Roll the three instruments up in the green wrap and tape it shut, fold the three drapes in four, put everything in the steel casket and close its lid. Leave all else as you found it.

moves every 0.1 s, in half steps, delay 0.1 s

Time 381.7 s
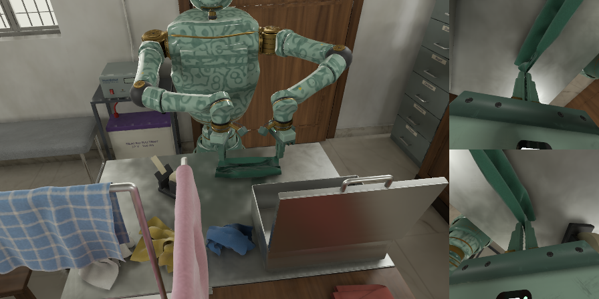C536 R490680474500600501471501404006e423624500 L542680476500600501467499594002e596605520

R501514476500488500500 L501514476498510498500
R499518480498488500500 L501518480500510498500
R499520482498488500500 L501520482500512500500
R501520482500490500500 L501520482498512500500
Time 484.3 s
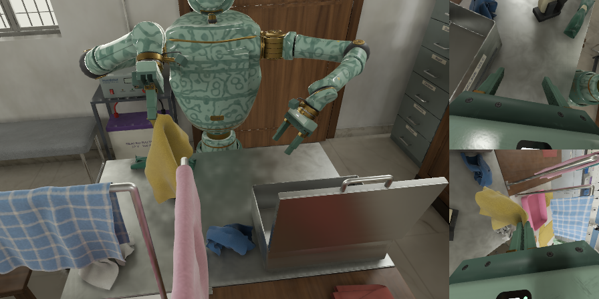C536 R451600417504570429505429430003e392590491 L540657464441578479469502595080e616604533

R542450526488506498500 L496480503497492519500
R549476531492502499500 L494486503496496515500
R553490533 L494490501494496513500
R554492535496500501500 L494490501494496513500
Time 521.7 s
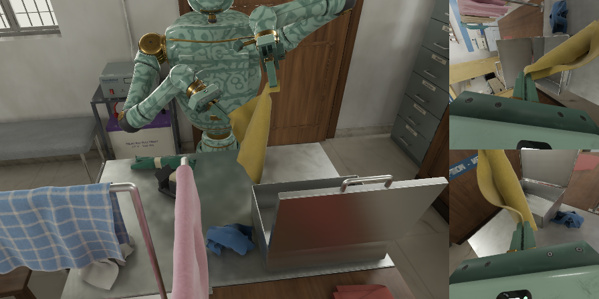C536 R498631461570547446440499420002e405651501 L528596446506559419524578558002e590556522

R506492511505494505500 L522508509504482530500
R505492509505494505500 L522508511504482530500
R505492509505494505500 L522508511504482528500
R507492509503494506500 L520508511504482528500
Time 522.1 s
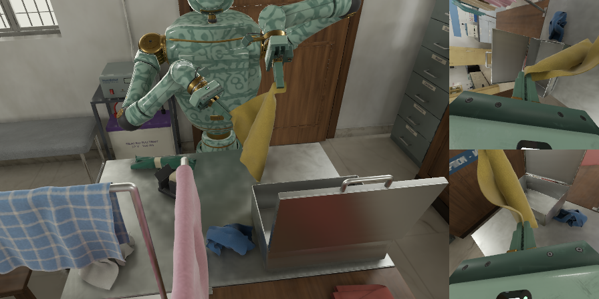C536 R499629463570552452444500417002e406647498 L533598448503563423494577563002e595559525

R509494507503494506500 L518508512506480527500
R509496505503494506500 L520508509506478525500
R507496505503494508500 L520508509504478526500e519522505
R507494505503494506500 L518508512504480526500
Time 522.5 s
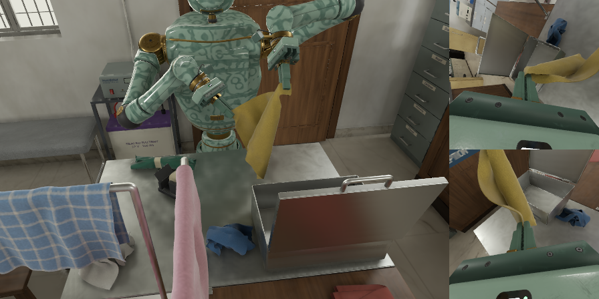C536 R501628464570556456447499415002e408643495 L538600450502567425469571563002e599562528

R509494505503494506500 L520510511506480525500
R509494505503494506500 L518508512504480526500
R509496507503494506500 L518508512504478526500
R509496507503494506500 L518508510506478525500
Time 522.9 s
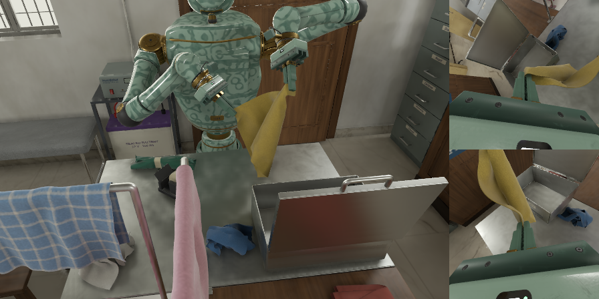C536 R503627465569560461451499413002e409639493 L542603453500569427447561558002e604566530

R509496505503494506500 L518508510506480525500
R509494505503494506500 L518508510504480526500
R507494505503496506500 L518508510503480524500
R505496503 L511504506502488516500
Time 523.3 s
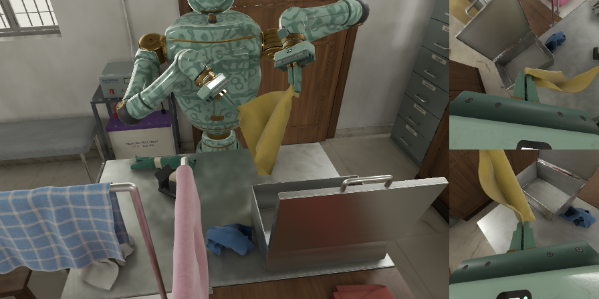C536 R505626465568564465455499411002e411636491 L545604454498571430429549551002e607569533

R502498502500498502500 L503500504
hold
R498500500500500500500
hold
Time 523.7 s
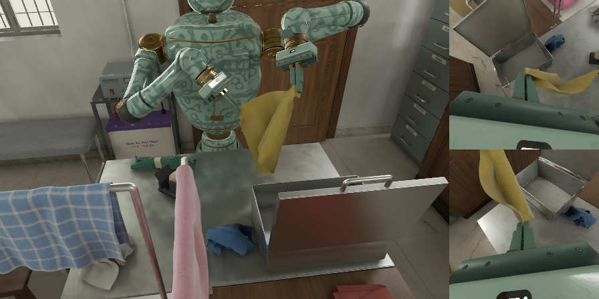C536 R506626466568565466456499410002e412634490 L547605455497572430424543548002e608571535

hold
R502498502500498502500 L505500503501494506500
R505496503503496504500 L513504506505486518500
R507494505505496503500 L518506510505480523500e518526510
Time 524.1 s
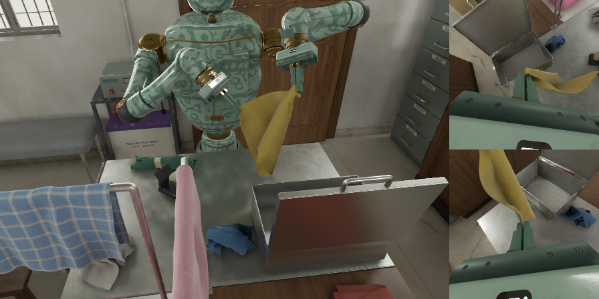C536 R506626466567566467456499410002e412634490 L547605455496572431421540546002e609571535

R509494507503494506500 L520506511504480526500
R509496505503494506500 L518508512504480526500
R507494507503494506500 L518508510506478525500
R509496507503494506500 L518508512508478525500
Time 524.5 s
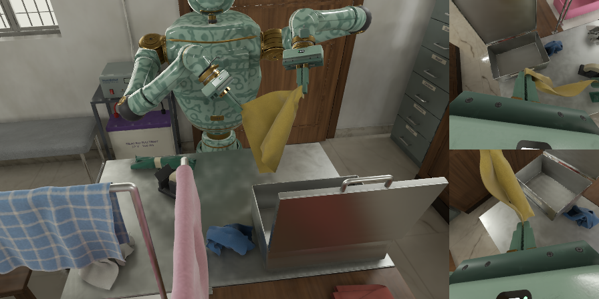C536 R508625467566569471460500408002e414631488 L552607457493573432408522534002e612576538

R511496506503494508500 L518508512508478527500
R511496506503494508500 L520508513510476527500
R513496506501494506500 L520508513510476525500
R513496508501494506500 L518508514510478525500
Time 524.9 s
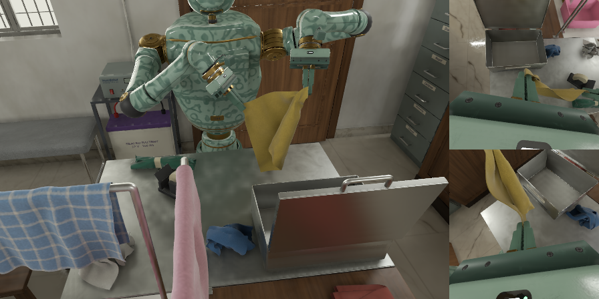C536 R510624468564573475464500407002e417626486 L555609459490576435402504519002e615580542

R511496508503494508500 L518508514512478527500
R511496508503494508500 L520508513512476527500
R513496508503494508500 L520508513512476525500
R511496506501496508500 L518508514510476525500
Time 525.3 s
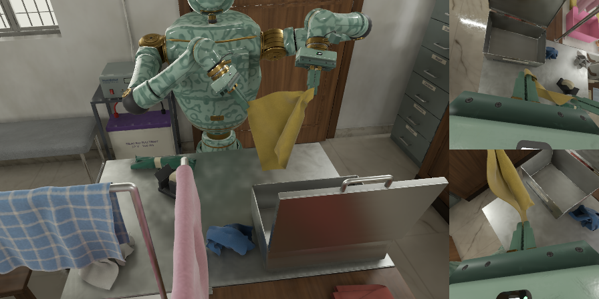C536 R513624469560577480469500405002e420623485 L560611463485579440402481499002e618584545

R511496506501496506500 L518508514510476525500
R513496508501494506500 L518508514512478527500
R513496506503494508500 L520508511512478527500
R511496506503494508500 L520508511510476525500
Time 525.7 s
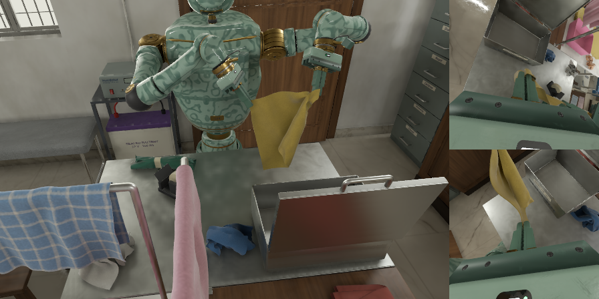C536 R515623471557580483472499404002e424619484 L564612465481580443408465482002e620589549

R511496508501494506500 L518508514510476525500
R511496508501494506500 L518506514510478525500
R511496506503494508500 L518506514512478525500
R513496506501494508500 L520506513514478524500
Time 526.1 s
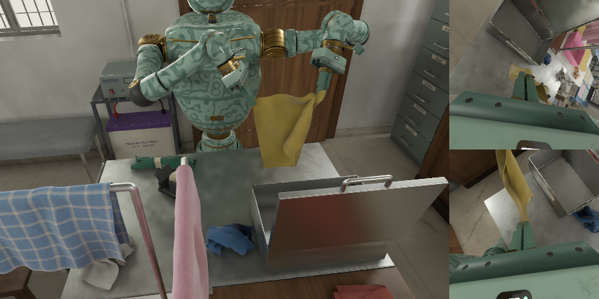C536 R518622472553584487477500403002e427615484 L569614468475580446423449461002e621594554

R513496508495492509500 L520506513516480524500
R514498510493492509500 L518506516515482522500
R513498508493492507500 L518508516517482520500
R515498508493492507500 L518508516517482522500
